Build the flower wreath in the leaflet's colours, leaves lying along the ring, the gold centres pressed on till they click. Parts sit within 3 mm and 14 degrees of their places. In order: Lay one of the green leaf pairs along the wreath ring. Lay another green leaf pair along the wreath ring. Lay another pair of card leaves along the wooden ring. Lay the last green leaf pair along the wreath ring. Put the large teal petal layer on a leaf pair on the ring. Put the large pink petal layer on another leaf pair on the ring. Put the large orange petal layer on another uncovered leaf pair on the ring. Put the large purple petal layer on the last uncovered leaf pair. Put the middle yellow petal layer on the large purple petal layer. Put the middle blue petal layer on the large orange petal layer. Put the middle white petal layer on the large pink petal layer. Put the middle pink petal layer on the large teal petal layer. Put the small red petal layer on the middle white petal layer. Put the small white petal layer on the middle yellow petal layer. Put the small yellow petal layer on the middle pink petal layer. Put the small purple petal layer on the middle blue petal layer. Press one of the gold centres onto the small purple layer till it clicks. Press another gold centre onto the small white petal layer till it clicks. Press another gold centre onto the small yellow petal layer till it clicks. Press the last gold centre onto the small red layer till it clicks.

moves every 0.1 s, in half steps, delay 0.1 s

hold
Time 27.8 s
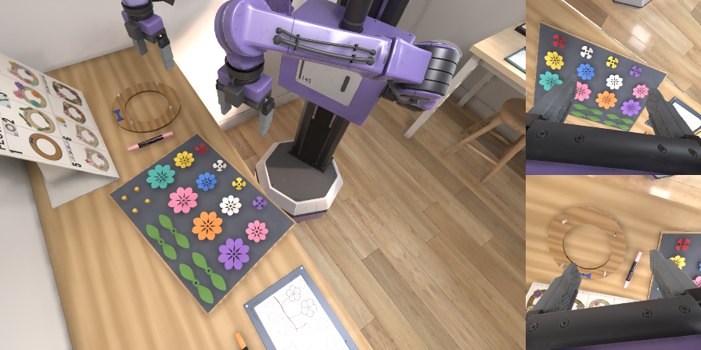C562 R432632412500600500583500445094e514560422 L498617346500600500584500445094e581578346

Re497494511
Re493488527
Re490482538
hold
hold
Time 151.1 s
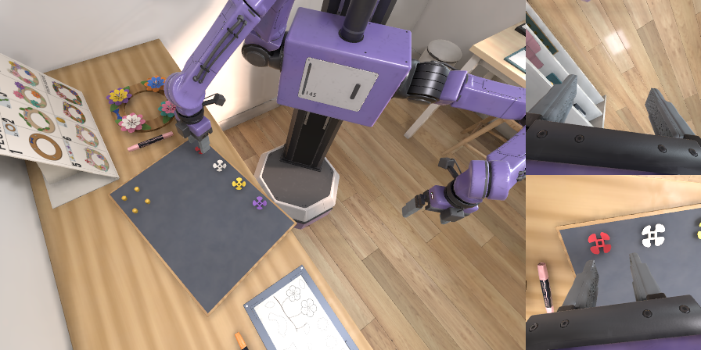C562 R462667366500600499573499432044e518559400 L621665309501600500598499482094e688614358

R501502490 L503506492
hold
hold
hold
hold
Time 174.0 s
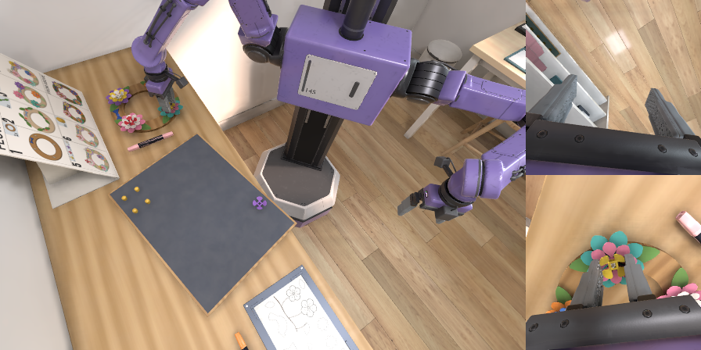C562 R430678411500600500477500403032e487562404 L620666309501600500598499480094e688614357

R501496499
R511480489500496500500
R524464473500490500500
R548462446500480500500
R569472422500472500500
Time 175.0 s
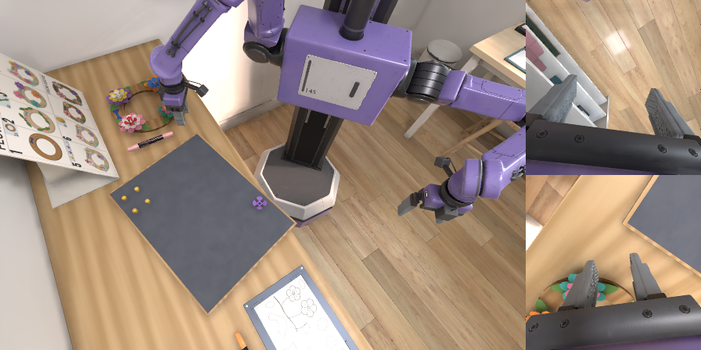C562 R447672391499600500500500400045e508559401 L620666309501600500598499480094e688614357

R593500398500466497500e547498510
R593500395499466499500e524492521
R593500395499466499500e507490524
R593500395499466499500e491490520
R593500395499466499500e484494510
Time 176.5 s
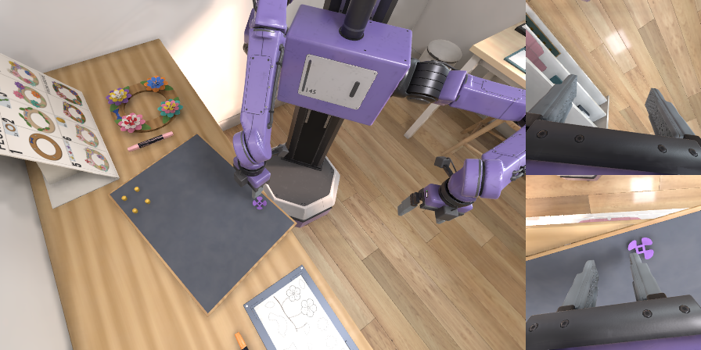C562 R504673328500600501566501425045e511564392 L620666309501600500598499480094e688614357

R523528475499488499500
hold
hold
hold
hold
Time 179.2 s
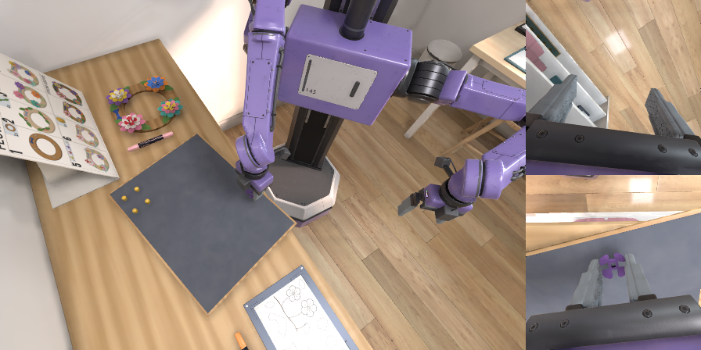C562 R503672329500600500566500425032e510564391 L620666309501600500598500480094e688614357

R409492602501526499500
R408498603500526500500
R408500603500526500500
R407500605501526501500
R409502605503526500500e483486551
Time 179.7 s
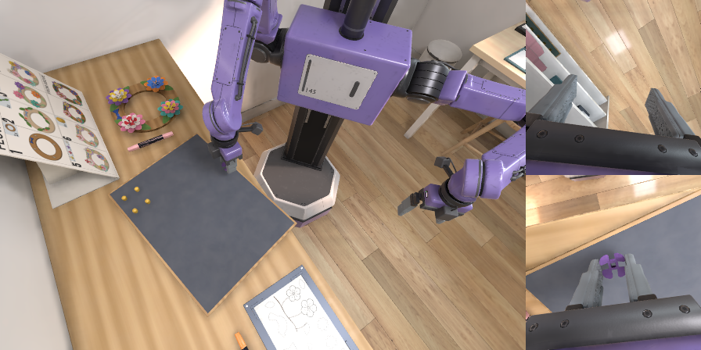C562 R484671349500600499550499414032e504557405 L620666309501600500598500480094e688614357

R409502605503526500500e520490528
R409502605501526501500e540496509
R409498605501526501500e540498497
R409498605501526501500e517498500
R408498606501526501500e494500503
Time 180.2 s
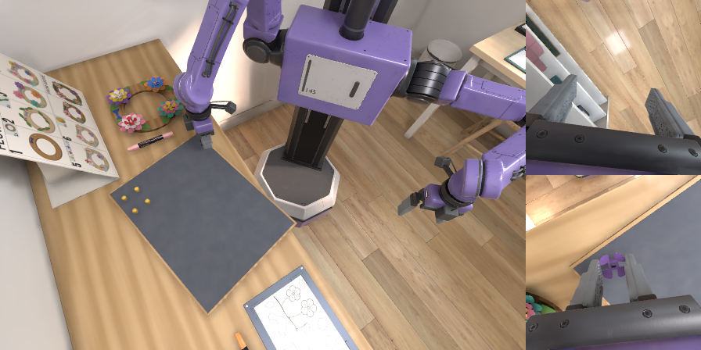C562 R465671371501600500533499406032e505555412 L620666309501600500598500480094e688614357

R408500606501526501500e486502494
R409502607501526501500e486506480
R409502607501526501500e483512463
R409500607501526501500e475518455
R411498609501526501500e465522450
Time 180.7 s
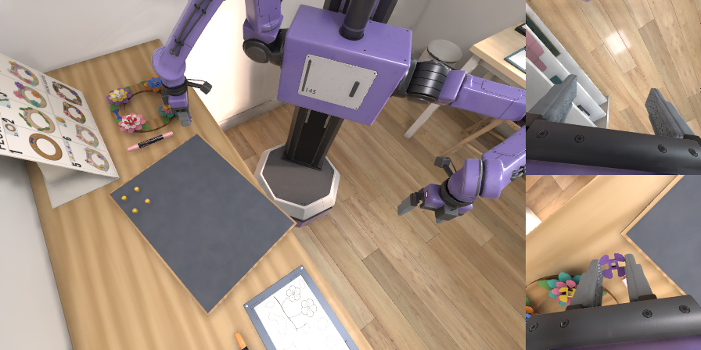C562 R446671393501600499515499401032e503556411 L620666309501600500598500480094e688614357

R411498609503526503500e452524452
R412498610503526503500e438522472
R414498612503526503500e426518497
R415500613501526501500e419516518
R418500616501526501500e419518530
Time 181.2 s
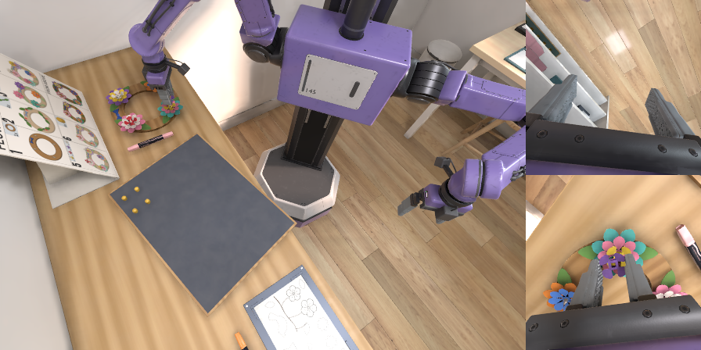C562 R429671415501600499496499400032e492560404 L620666309500600500598500480094e688614357

R422500614501524501500e422518535
R431502609503522503500
R448508589503518503500
R463514565503514503500
R479512538501510501500
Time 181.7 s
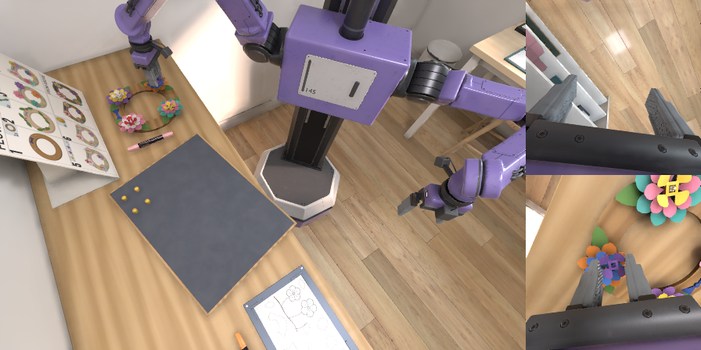C562 R415672436500600499480499402032e476563412 L620665309501600500598500480094e688614357

hold
hold
R499500501501500501500
hold
hold
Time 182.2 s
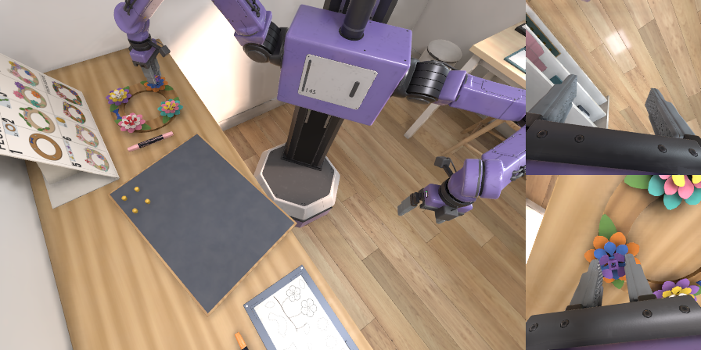C562 R413673439500600500477500403032e472565414 L620666309501600500598499480094e688614357

hold
R496504501
R493508504
R492512506
R494516503
R497518500
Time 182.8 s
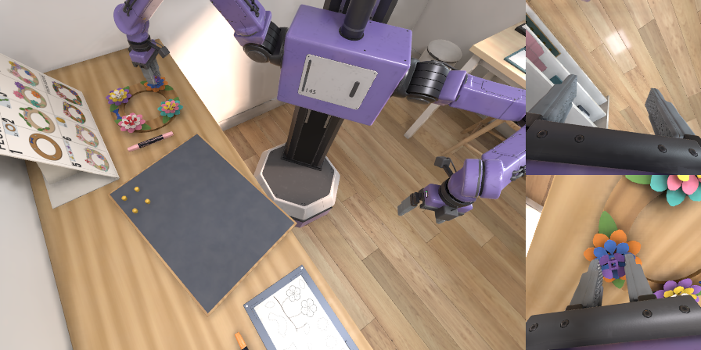C562 R412675440500600500477500403032e471565414 L620666309501600500598499480094e688614357

R500518500
R500514500
hold
hold
hold
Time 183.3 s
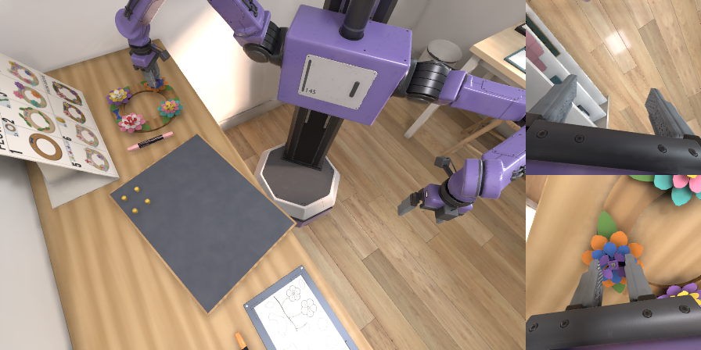C562 R411678440500600500477500403032e469567415 L620666309501600500598499480094e688614357

hold
R500498500500500500512
R500494497
R503480483500498500500
R510466462500496500500
R517466426500492500500
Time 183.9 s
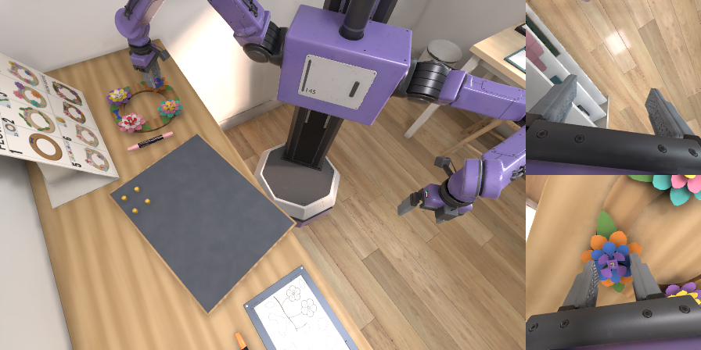C562 R411677439500600500478500403044e470566414 L620665309501600500598499480094e688614357

R526474395500488500497
R530488374500486500500
R528494364499486499497
R527498363499486499500e545506443
R524500363499486499497
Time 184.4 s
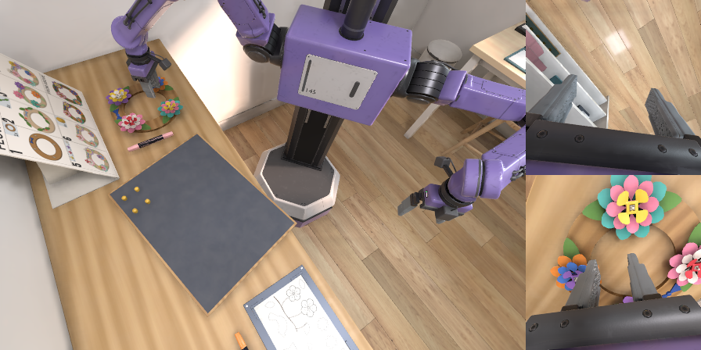C562 R416672419499600500485500401039e480564405 L620666309501600500598499480094e688614357

R521500363499486499500
R519500360499486499497
R516500360499486499500
R514500359499486501497
R510500360499486501500
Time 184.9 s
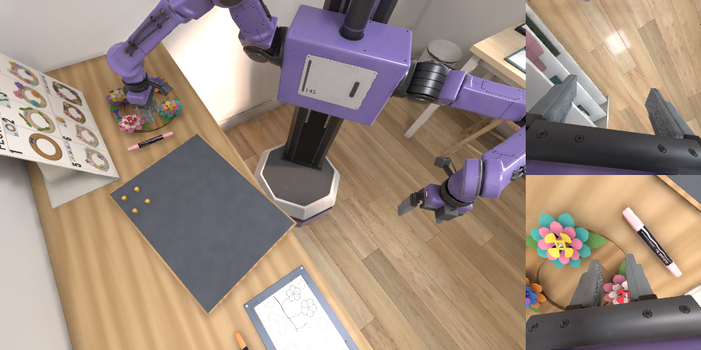C562 R421672390500600500495500400033e488566394 L620666309501600500598499480094e688614357

R506500359497486500500e510532453
R502500360499486499500
R497502359499486499500
R492502359499486499500
R486502361499486501497
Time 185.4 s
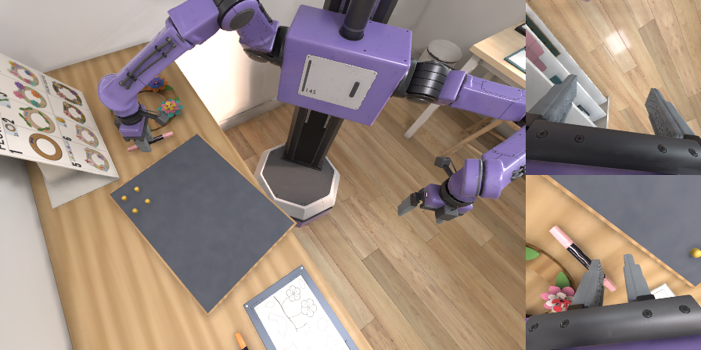C562 R422672361500600500505500400030e490573385 L620666309501600500598499480094e688614357

R480508367499488501497
R478516378499488501500
R479528408497490500500
R483536441497492500500
R489530472
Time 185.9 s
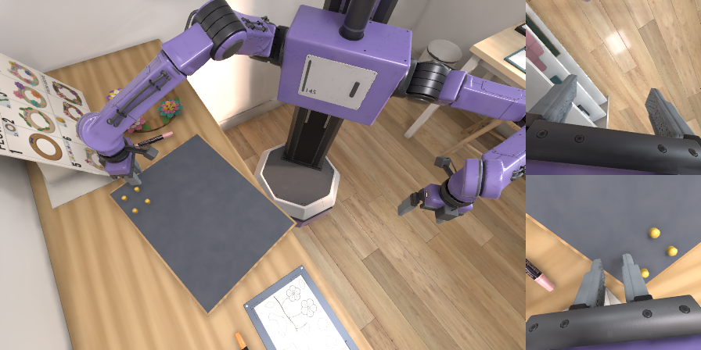C562 R419674335500600501514501401027e483585376 L620666309501600500598500480094e688614357

hold
hold
hold
R500514500500500500500e503510492
R499528499
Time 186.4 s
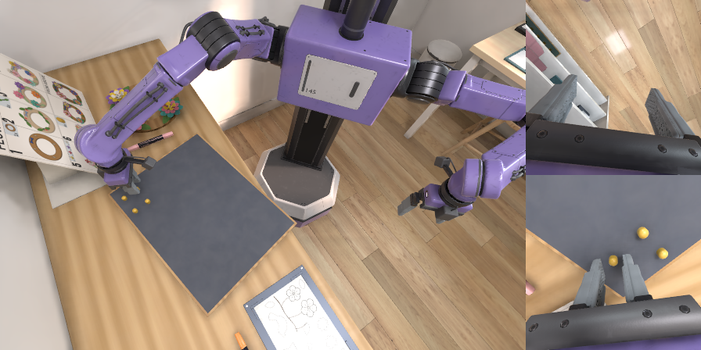C562 R418678331500600500516500401027e481589375 L620666309501600500598499480094e688614357

R499528499
hold
hold
R501500501
R501500501500500500473
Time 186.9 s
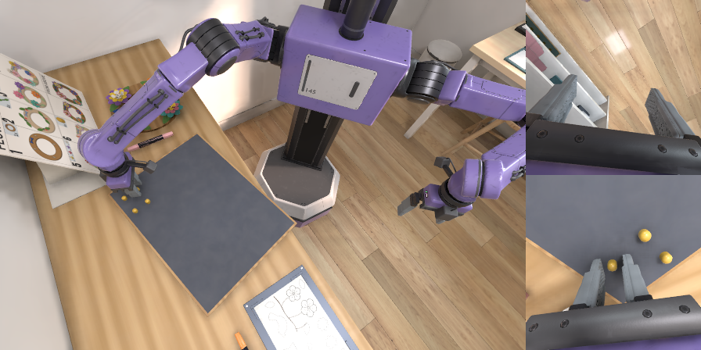C562 R418682331500600500516500401027e481591374 L620666309501600500598499480094e688614357

hold
hold
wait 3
R501472504500498500500
R503444514500496500500
R511430548500492500500
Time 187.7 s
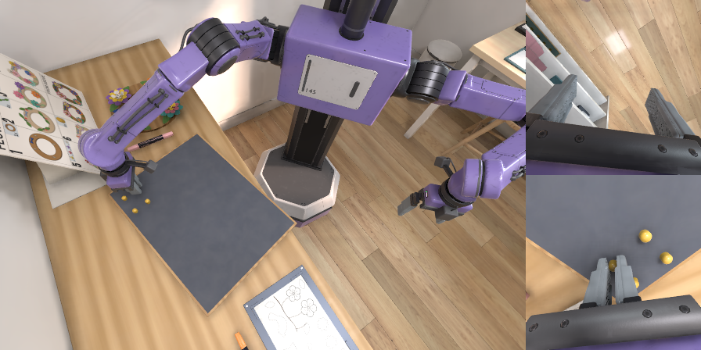C562 R418681331500600500517500401012e481591374 L620666309501600500598499480094e688614357

R521438586500490500500
R524462617500488500500e541422547
R522480633501486499500e537432548
R517494641501486499500
R511500644501486499500
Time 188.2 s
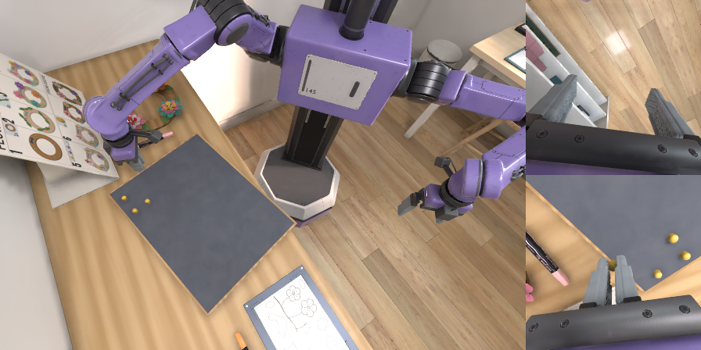C562 R421670348500600499524499403012e488576382 L620666309501600500598499480094e688614357

R505502647503486500500
R501502646503486500500
R497500644501486499500
R491500644501486499500e486470557
R489500644501486499500
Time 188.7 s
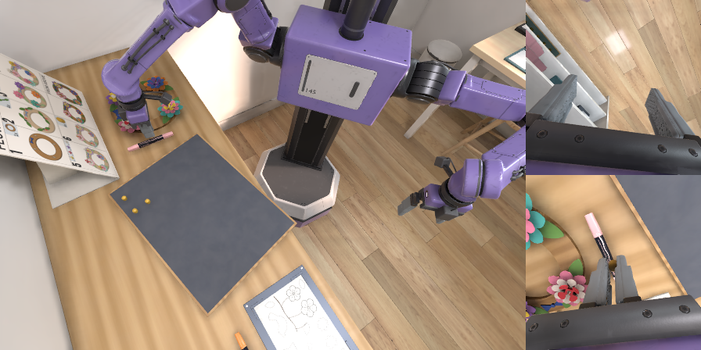C562 R422670377500600499533499406012e488566394 L620666309501600500598499480094e688614357

R486502644501486501500
R481502643501486501500
R480502644501486501500e470490549
R476502643501486499500e467502527
R474502641501486499500e463510517
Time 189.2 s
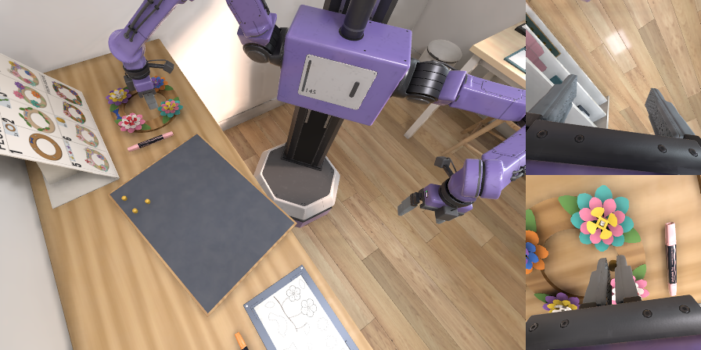C562 R418670407500600499543499410012e483562407 L620666309501600500598500480094e688614357

R472504636503488500500e458516511
R472508630501488501500e452516523
R477514607501490501500e453518518
R482518581501492501500e459520510
R489514545e473516499
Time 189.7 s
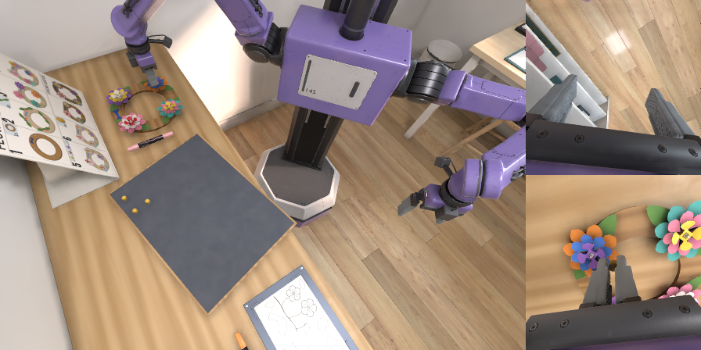C562 R413671434500600499551499414012e474564412 L620666309501600500598500480094e688614357

R493508521
hold
hold
hold
R500506500
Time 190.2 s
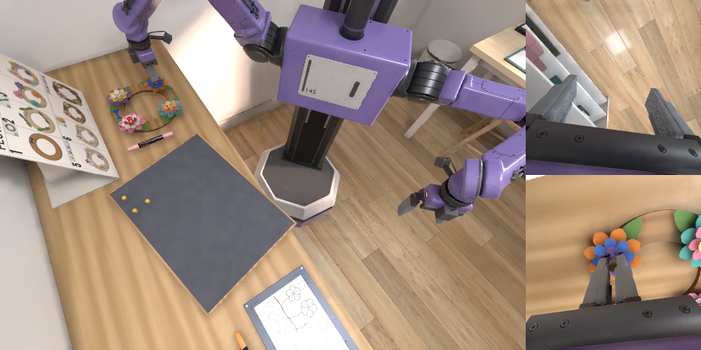C562 R412673440500600500552500415012e471566412 L620666309501600500598499480094e688614357

R500512500
R500516500
R500516500
hold
R500506500
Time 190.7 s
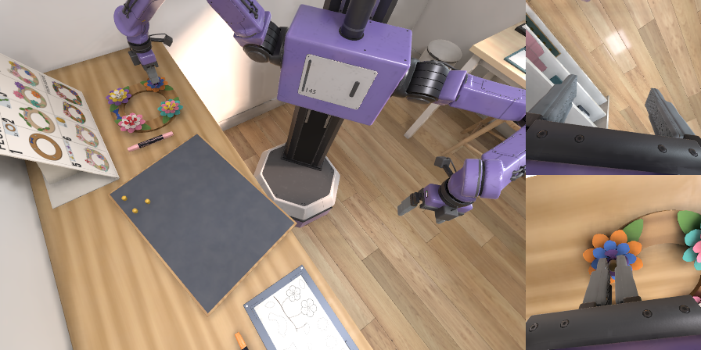C562 R411676440500600500552500415012e470567412 L620666309501600500598499480094e688614357

hold
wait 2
R500506500
R500512500
R500516500
R500520500
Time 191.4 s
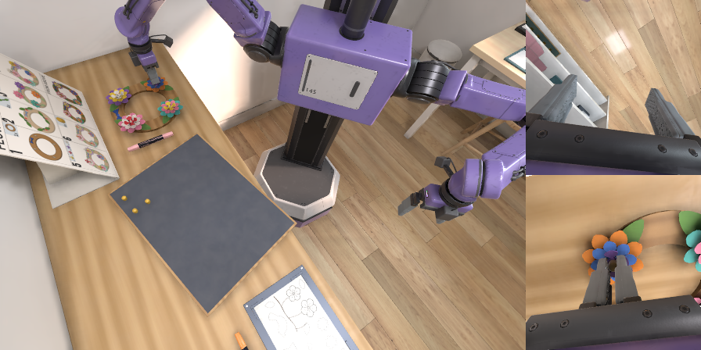C562 R411676440500600500552500415012e469567412 L620666309500600500598500480094e688614357

R500522500
R500520500
R500512500
R500502500
R500496500
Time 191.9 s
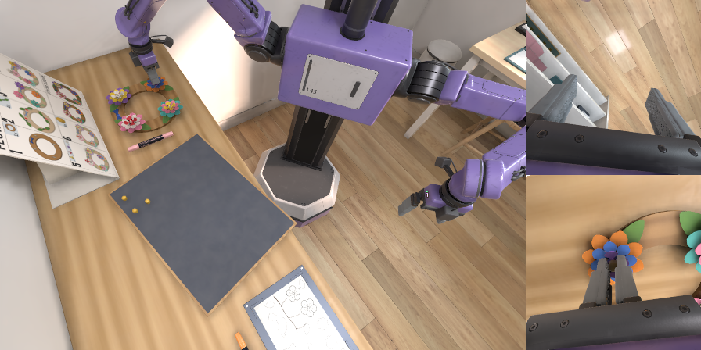C562 R411677440499600500553500415012e469567412 L620666309500600500598500480094e688614357

R500490500
hold
hold
hold
hold
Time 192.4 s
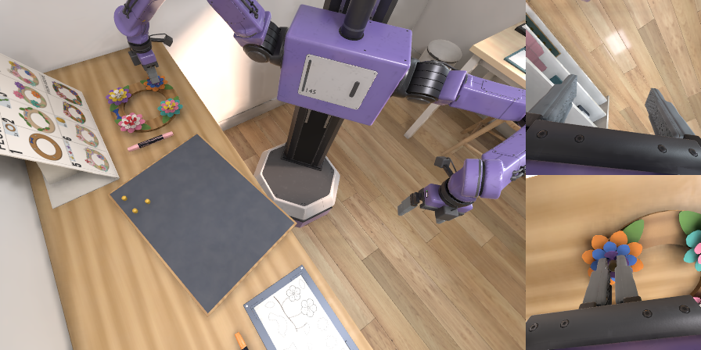C562 R412675440500600500552500415012e470567412 L620666309501600500598499480094e688614357

hold
R500504500
R500508500
R500508500
R500506500500500500510
R500502500500500500506
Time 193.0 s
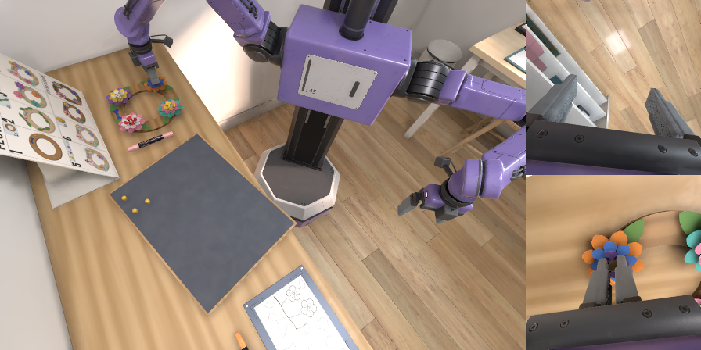C562 R411677440500600500552500415012e469567413 L620665309501600500598499480094e688614357

hold
hold
R501496499
R506482486
R509466466
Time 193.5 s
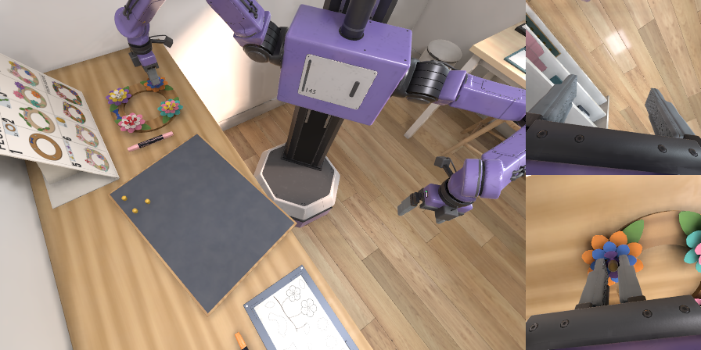C562 R412676440500600500552500415018e469567413 L620666309501600500598499480094e688614357

R517464429
R524474397500500500510e555492445
R530488374e558498436
R530496366e555502436
R530498363e552506442
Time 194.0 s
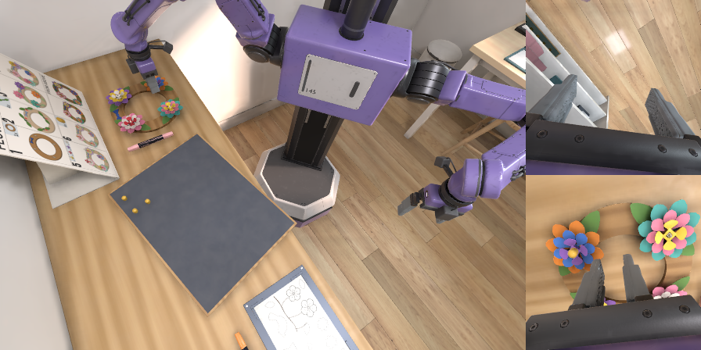C562 R416671422500600500552500415028e478565404 L620666309501600500598499480094e688614357

R527500363e548508446
R526500361e545514449
R524502360e540516452
R521502360e534520455
R517502359e528524458
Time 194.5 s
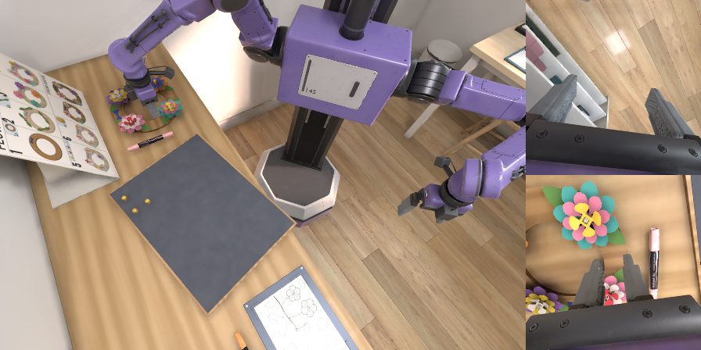C562 R421671394500600500552501415028e489567393 L620666309501600500598499480094e688614357

R513500360e523528458
R509500359e514532458
R504500360e506534458
R500502359e496538459
R492502359e486544460
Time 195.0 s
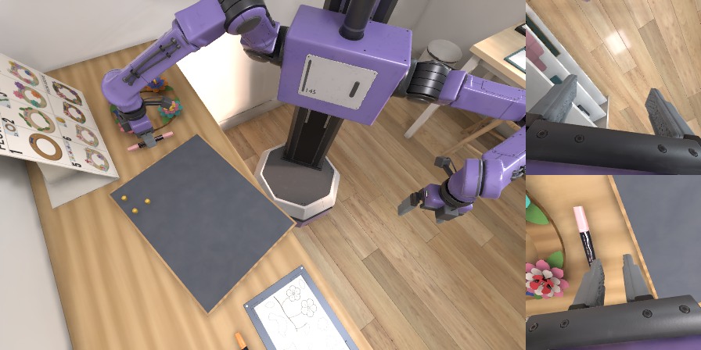C562 R424671365500600501552500415028e494573383 L620665309501600500598499480094e688614357

R485502360e475552463
R473502363e459560465
R461504367e445570467
R446508378e428580473
R436518394e418592480
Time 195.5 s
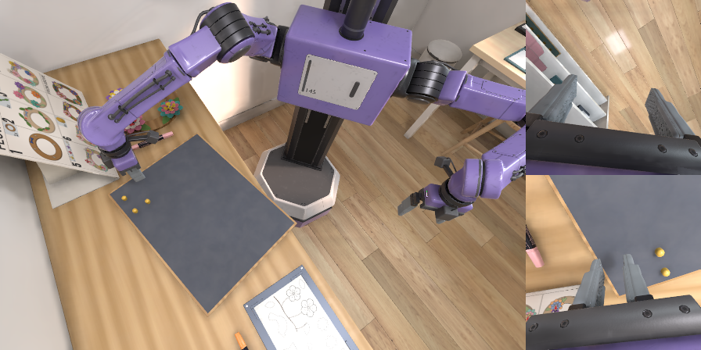C562 R419672336500600501553500415028e488584375 L620666309500600500598500480094e688614357

R444530426e428586487
R459538456
R477530480
R489516494
hold
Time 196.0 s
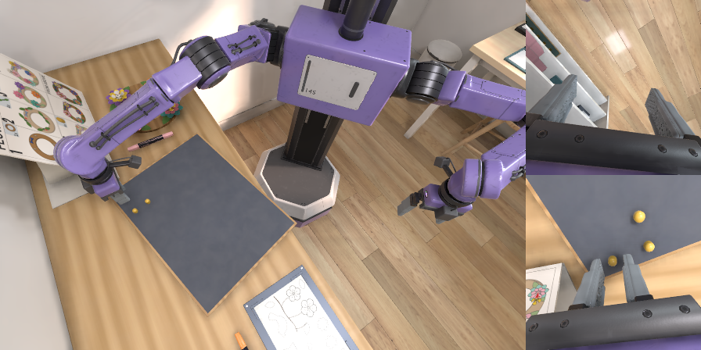C562 R411677323500600500552500415028e476600372 L620666309501600500598499480094e688614357

hold
hold
hold
R500514500
R499526501
R500526503
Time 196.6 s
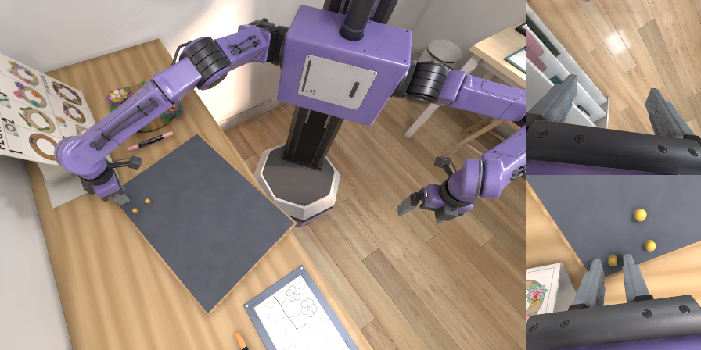C562 R410679323500600500552500415028e475601372 L620666309501600500598499480094e688614357

hold
hold
R500500500
hold
R500500500500500500472
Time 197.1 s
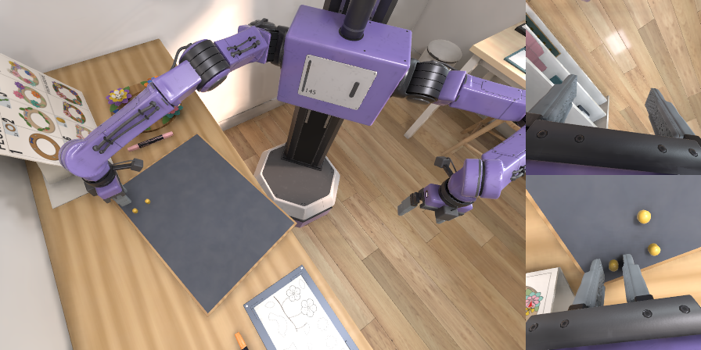C562 R410681324500600500552500415028e475602372 L620666309501600500598499480094e688614357

hold
R500500500
hold
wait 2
R504472504
R511444511
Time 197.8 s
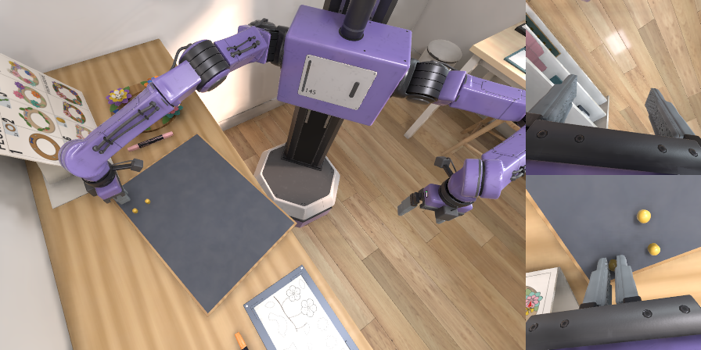C562 R410681323500600500552500415012e475602372 L620666309501600500598499480094e688614357

R532430538
R552438572e572404516
R559460605e581402521
R551480627e572414527
R530494640501500499500e548430534
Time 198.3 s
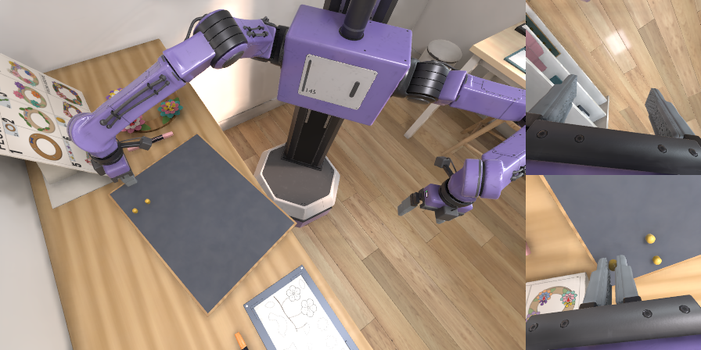C562 R418670335499600499553500415012e485587374 L620666309501600500598499480094e688614357

R510500646e524444538
R487502646e500456540
R473502643e483466540
R459500640e467476541
R450500637e456482541
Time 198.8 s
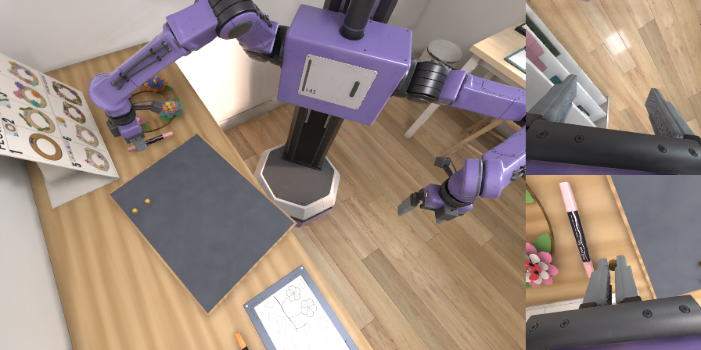C562 R418670365500600499553499415012e490575382 L620666309501600500598499480094e688614357

R440500633e446490542
R433502629
R428502626
R423500624
R418500622
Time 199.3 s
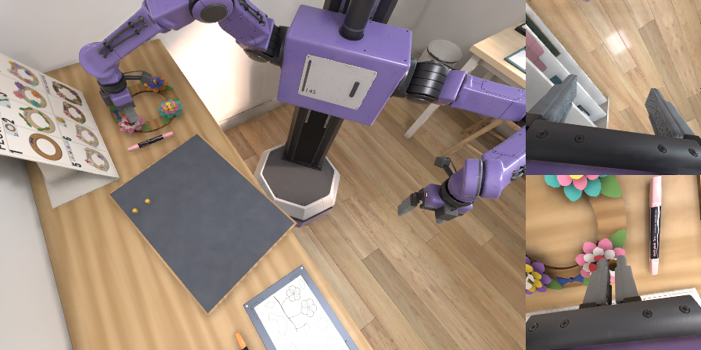C562 R404670392501600499553499415012e478573392 L620666309501600500598500480094e688614357

R416502620e425522552
R416506614e425530552
R419510606e428534552
R432514585e438534545
R449518562
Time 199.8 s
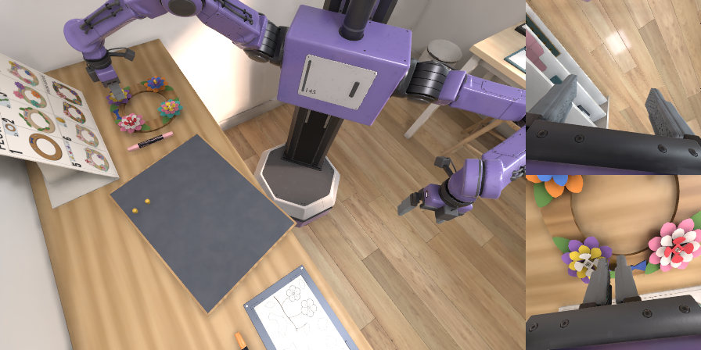C562 R387671415501600499553499415012e462577403 L620665309501600500598500480094e688614357

R470514535501498501500
hold
R496502504
hold
hold
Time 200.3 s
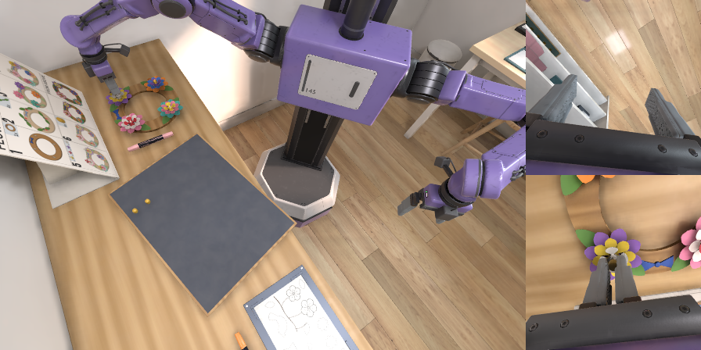C562 R382673422500600500553500415012e456581408 L620666309501600500598499480094e688614357

R500504500500502500500
R499510499
R500514497
R499516499
R500512500
hold
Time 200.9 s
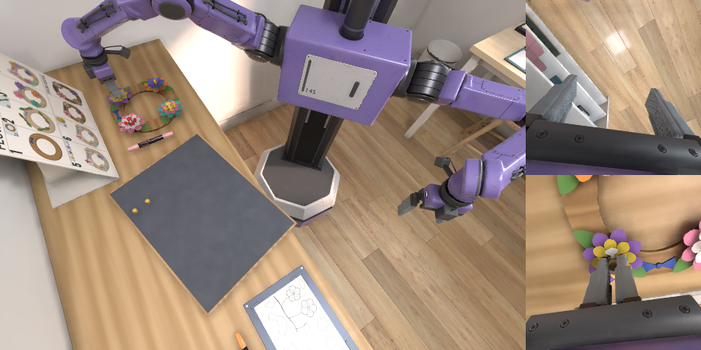C562 R382675421500600500553500415012e455582408 L620666309501600500598499480094e688614357

hold
hold
R500506500
R500514500
R500520500
R500524500
